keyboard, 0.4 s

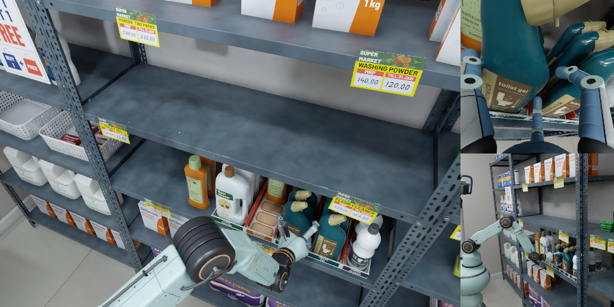R 253 959 638, 55 26 80, 82 0 -57, 105, tips 0 -99 139, 36 21 147, -36 21 147. Base. Camera 1071, 0 69 72, 100 0 0

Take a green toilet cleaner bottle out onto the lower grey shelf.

> z3 thumb 0 -4 -3
